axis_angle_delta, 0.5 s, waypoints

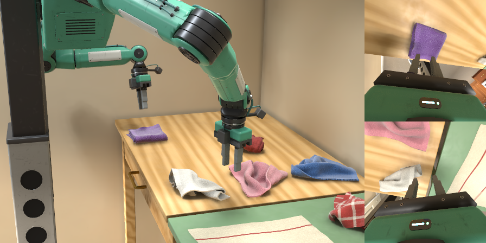R 444 -317 265, 1 6 -100, 36 -93 -5, 40. L 320 370 263, 2 -31 -95, 18 -93 31, 29. Base. Camera -76 -1675 846, 25 92 -30, 96 -26 0

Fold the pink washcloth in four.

right position: 7.8 2.0 -6.2; rotation: 0.05 0.13 -0.99 21.8
left position: 0.0 0.0 0.0
base: 0.0 0.0 0.0
